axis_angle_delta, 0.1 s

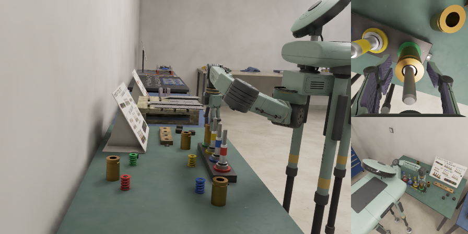R 520 -138 130, 0 0 -100, 34 -94 0, 63. Base. Camera 806 1280 485, -9 -97 -22, -100 8 5

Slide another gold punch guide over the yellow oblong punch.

position: 0.3 -0.1 3.8
